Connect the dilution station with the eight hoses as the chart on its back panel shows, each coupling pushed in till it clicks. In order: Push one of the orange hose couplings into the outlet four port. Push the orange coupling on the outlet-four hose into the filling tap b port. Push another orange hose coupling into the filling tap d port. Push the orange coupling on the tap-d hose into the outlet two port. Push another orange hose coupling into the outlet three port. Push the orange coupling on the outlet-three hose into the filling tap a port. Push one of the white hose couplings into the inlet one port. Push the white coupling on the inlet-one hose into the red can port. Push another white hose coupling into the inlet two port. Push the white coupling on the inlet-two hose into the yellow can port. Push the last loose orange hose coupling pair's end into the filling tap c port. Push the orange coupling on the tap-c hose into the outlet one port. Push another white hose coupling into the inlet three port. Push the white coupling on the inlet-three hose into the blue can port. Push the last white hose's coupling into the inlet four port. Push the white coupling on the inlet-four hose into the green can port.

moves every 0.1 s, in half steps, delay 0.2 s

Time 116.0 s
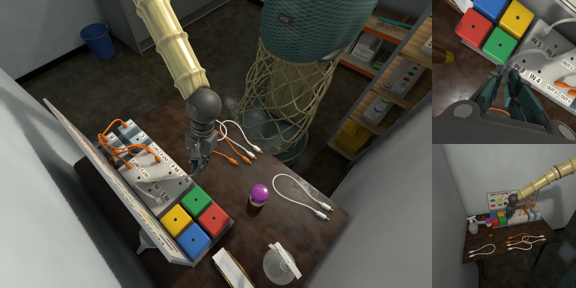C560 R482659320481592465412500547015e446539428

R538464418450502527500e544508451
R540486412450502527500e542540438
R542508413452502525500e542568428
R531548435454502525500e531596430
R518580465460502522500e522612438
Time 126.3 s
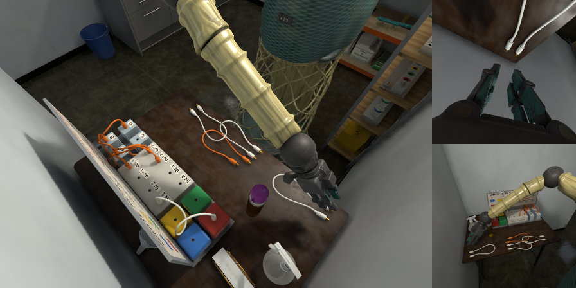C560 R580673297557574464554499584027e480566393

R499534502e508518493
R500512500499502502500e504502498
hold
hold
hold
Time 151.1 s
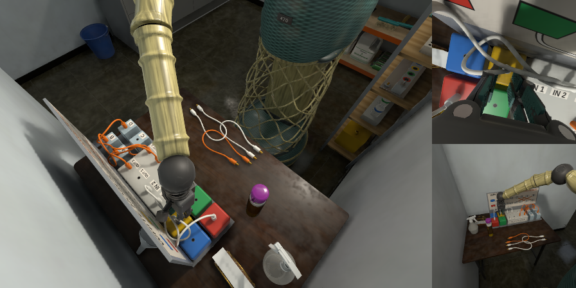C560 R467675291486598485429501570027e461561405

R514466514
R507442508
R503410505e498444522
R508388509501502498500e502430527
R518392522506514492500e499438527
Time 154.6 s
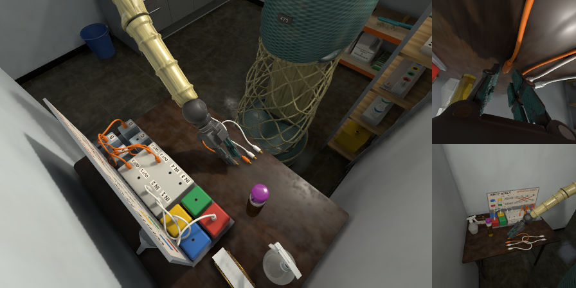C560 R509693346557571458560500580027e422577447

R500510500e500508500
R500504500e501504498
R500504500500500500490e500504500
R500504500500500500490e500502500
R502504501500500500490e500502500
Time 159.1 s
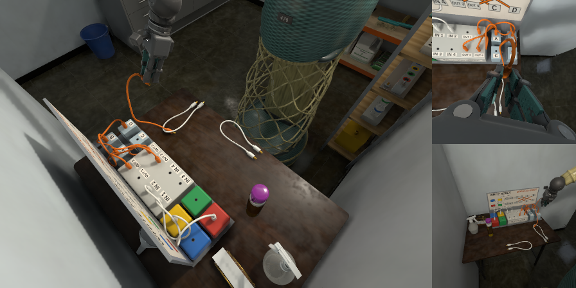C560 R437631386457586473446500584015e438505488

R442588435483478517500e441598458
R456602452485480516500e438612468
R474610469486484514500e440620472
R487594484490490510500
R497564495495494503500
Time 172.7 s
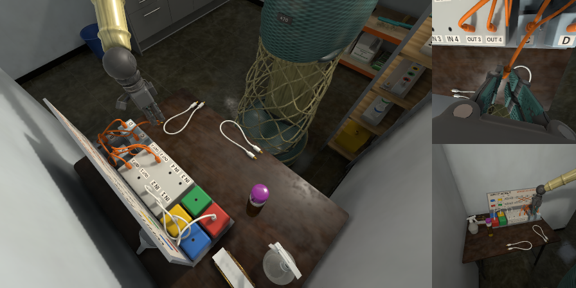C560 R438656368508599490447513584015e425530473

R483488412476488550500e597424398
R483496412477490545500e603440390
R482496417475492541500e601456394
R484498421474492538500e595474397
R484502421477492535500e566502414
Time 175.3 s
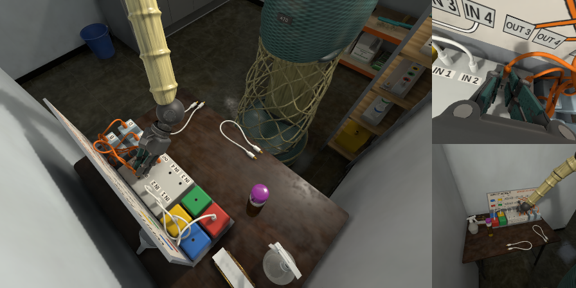C560 R429673326447566447429499571015e451536425

R501502498502500501500
R498506496
R498510493
R495510493
R497508498
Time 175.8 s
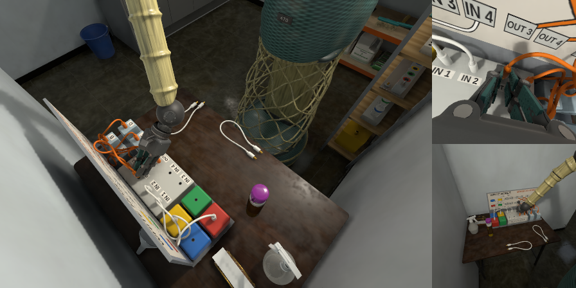C560 R429674325446566448429498570015e451536424

R500506500
hold
hold
hold
hold
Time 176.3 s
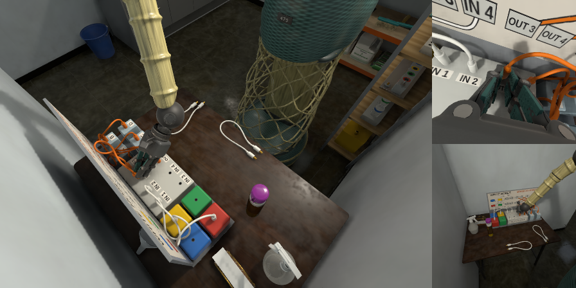C560 R429675325446566448429498570015e451538424

R502502501510500490500
R503500502521502481500
R505500504523502478500e554462474
R503498502523500478500e546470478
R500496500522500479500e527482488
R498494499518502481500e496498505
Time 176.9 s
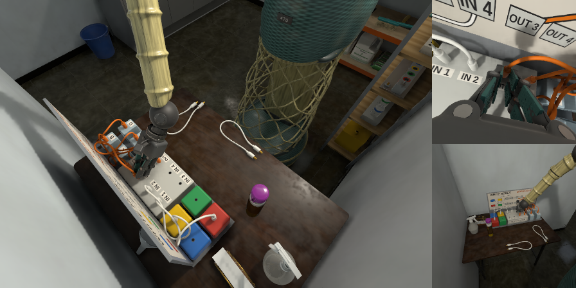C560 R429675325455579458429498570015e460531420

R500494500515502484500
R498494499518500481500
R498492499522500479500
R500492497522500476500
R500494497522500476500
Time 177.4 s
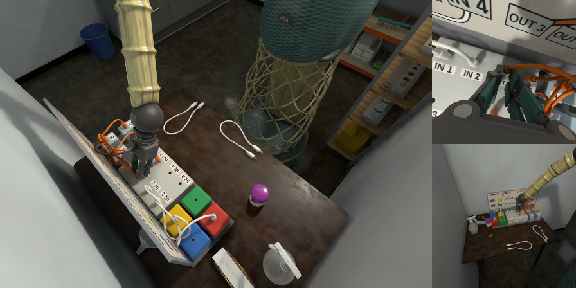C560 R429674325471592474429497571015e449536426

R498494496522500476500
R498496496520500478500
R498506499509500489500
R500516500496500502500
R500524503492500507500e509490495
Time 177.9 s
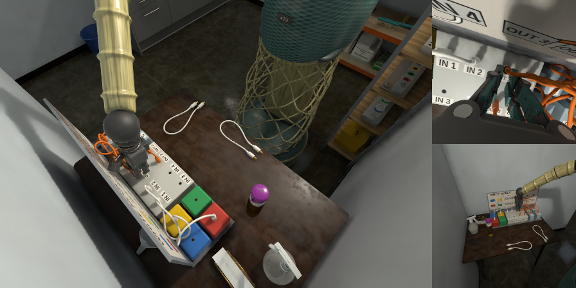C560 R428672325490599494429497571015e440549430

R500528503495500506500e509494492
R499530502496500505500e505502494
R498530503498500503500
hold
R499528502503500500500
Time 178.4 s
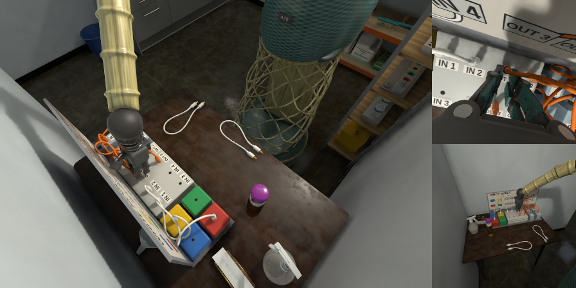C560 R429673325484598486429499571015e442545430

R497524500
hold
hold
R497512500
R497508500504500498512
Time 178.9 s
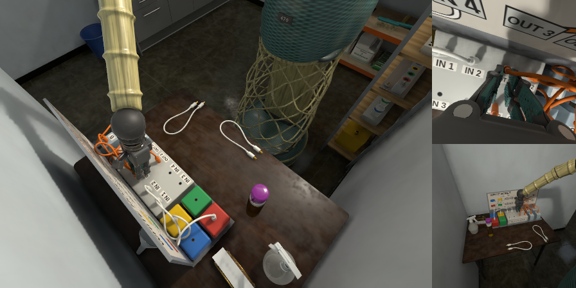C560 R429674325483598485429499571015e442545429

R497506500
hold
hold
hold
hold
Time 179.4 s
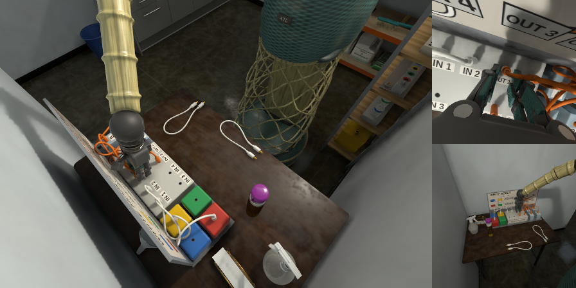C560 R428675325484598487429498571027e441546429

hold
hold
R511498509
R521498519
R522494523
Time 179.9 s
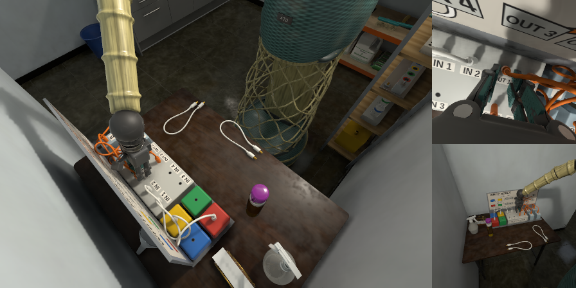C560 R429675326484598487429498571027e442545429

R521488522
R514468514
R508442506500500500500e507458521
R506408505e507444529
R505386509501502498500e506436541
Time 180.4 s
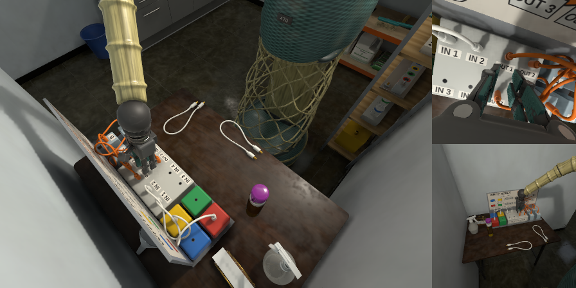C560 R433668330484598487429498571027e443537433

R499392530504510495500
R483414556507520491500
R467450583511526486500
R460484601514532483500e462488572
R481506600515540478500e468496559
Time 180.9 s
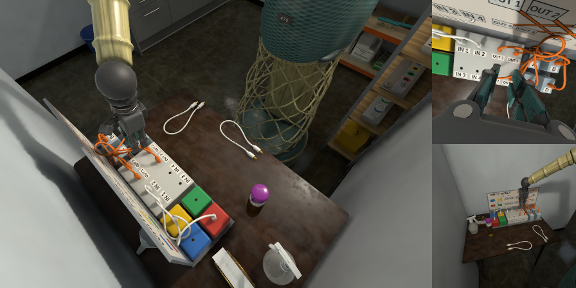C560 R431643342488599493438499579027e440523449

R516510582514544476500e477500545
R564516548514544473500e489506517
R600522516511544473500e500508490
R615526500508544473500e502510481
R615526500505544471500e497514488
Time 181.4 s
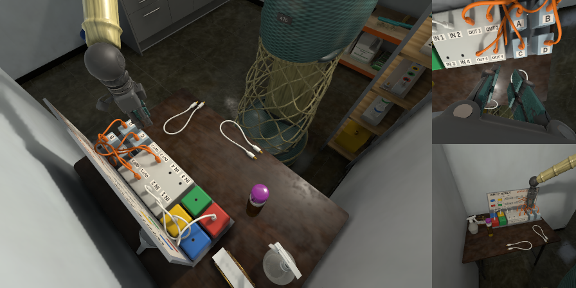C560 R440646359510599504473499596027e436523458

R614528502504544470500e479532501
R612532500501544470500e466546511
R612536498498544470500e458558517
R612536498495544471500e459558519
R614536499491544473500e461562520
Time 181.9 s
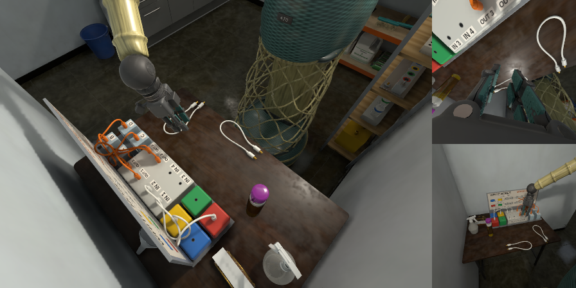C560 R470654359535594496513499599027e431531458

R614536499490544474500e470554512
R614538499490542474500e486538492
R612542498489540476500e499526476
R614546499486538479500e513520454
R614552499485536480500e539502426
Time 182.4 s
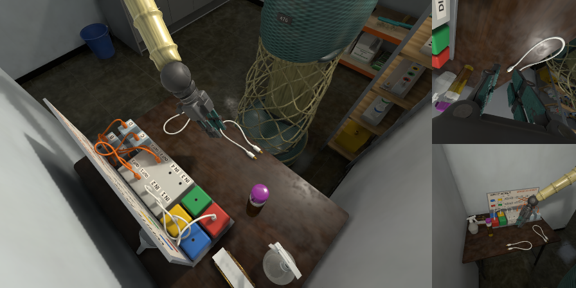C560 R500664358549583472550499587027e426541456

R604560498485534483500
R588572499487530487500
R554568500492518491500
R520558503
R500532503498502499500
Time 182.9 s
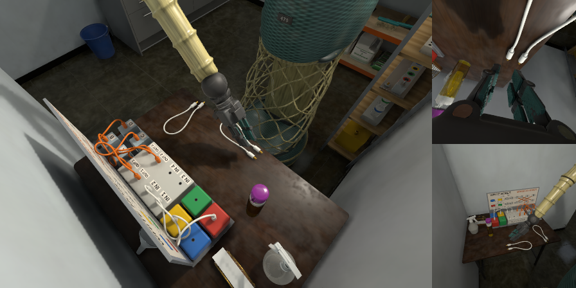C560 R525681358549572451571500570027e440543433

R502512501
hold
hold
hold
hold
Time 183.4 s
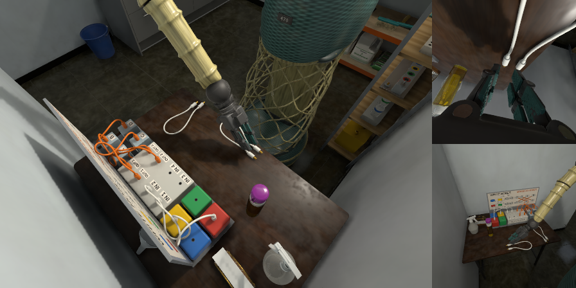C560 R525685358549571450572500570027e440547430

R500500500
R500500500
hold
hold
hold
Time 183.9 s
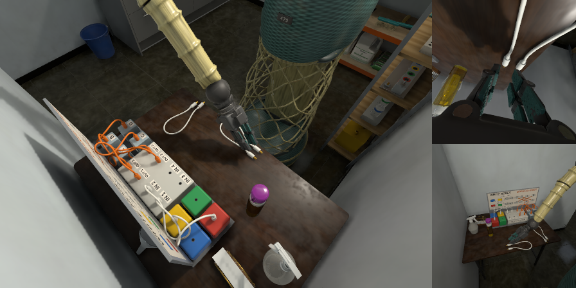C560 R525685358549571450572500570027e440547430

hold
R500500500
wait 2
R511518486498496499500
R520538475498492499500
R517546478
R510536488
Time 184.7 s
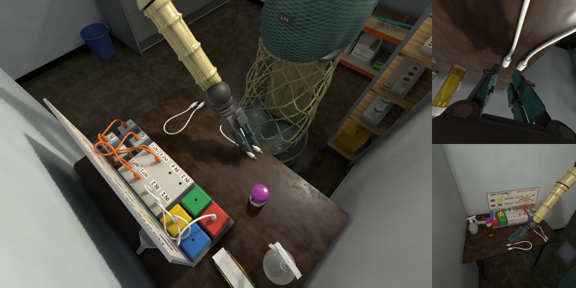C560 R527689355551571451569500572027e439553428

R504524498e502522488
R502516501e499514494
Re498506499
R500504500
R500504500500500500473
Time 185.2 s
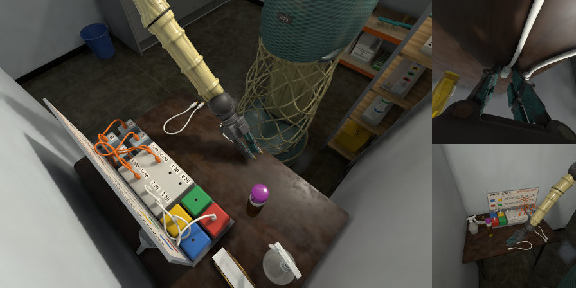C560 R528695354551570451569500572027e440559425

hold
hold
hold
hold
hold
hold
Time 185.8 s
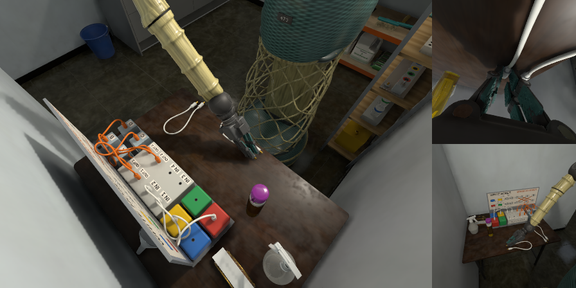C560 R528695354552570451569500572015e440559426

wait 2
R501476498502498504500
R497448498507494508500
R478424485516484518500
R459418475525474530500
R440426462530470539500e554402500
R430440457529468544500e565420486
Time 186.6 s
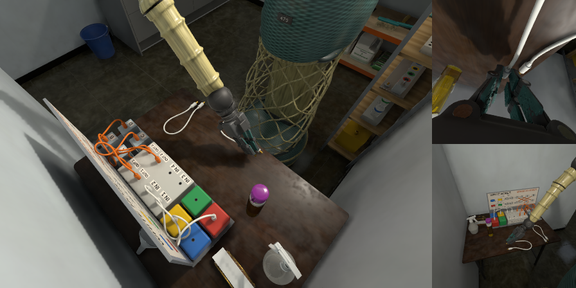C560 R525684352548579461563501578015e446540427

R428448455527466547500e577434472
R428452455524466547500e590440462
R428454455521466550500
R428458455519466553500
R428458455515464555500e617456450
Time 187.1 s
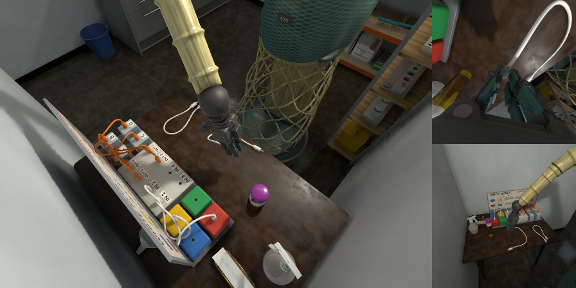C560 R506669341518598493536500593015e465523420

R429458454509464556500
R425460453506466556500
R423462452503466557500e597484465
R420464449499466556500e560498476
R422474450496466553500e526514480
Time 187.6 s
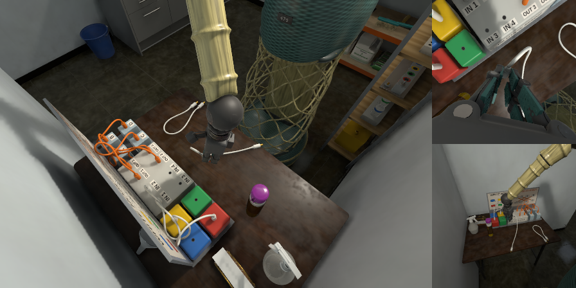C560 R486658329470595501504500600015e492516409

R436514462494466552500e511538470
R457556473492470548500e504562457
R481570485493480531500e486568463
R496558492496490512500e471556479
R500532500e476534491
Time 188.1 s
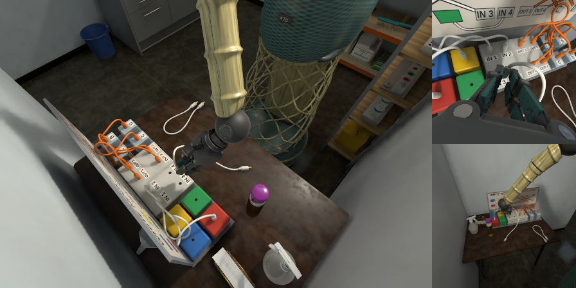C560 R470662319433573484476499597015e493527401

R500510503499500502500e488512498
hold
hold
hold
hold
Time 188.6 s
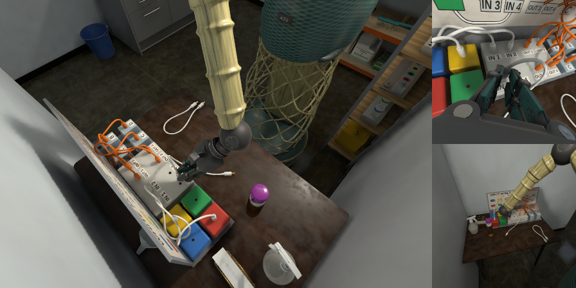C560 R470667318432571482474500597015e490531400

hold
hold
hold
hold
hold
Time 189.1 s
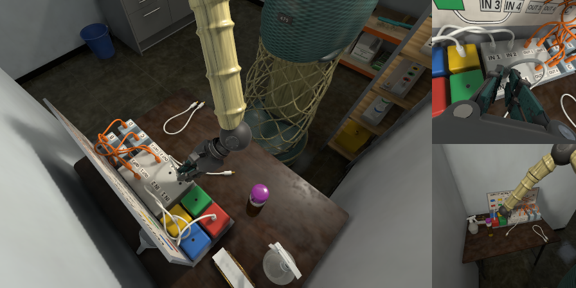C560 R470668318432571482474500597015e490531400

hold
hold
hold
hold
hold
